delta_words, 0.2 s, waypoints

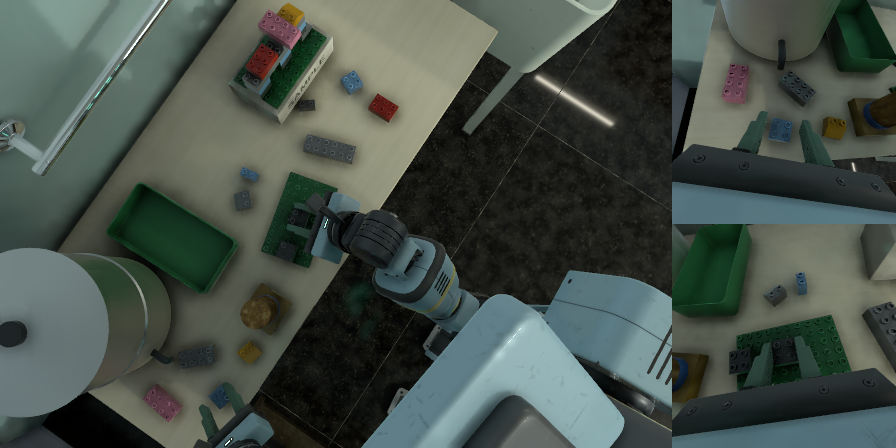R -78 981 101, -65 72 23, 34 0 94, 30. L -216 969 -221, -48 71 51, 73 0 69, 45. Base. Camera 1014, -1 100 9, 100 1 0

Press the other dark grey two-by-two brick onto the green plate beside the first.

R right 1 down 11 tipaway 0 close 30 L right 0 tipaway 0
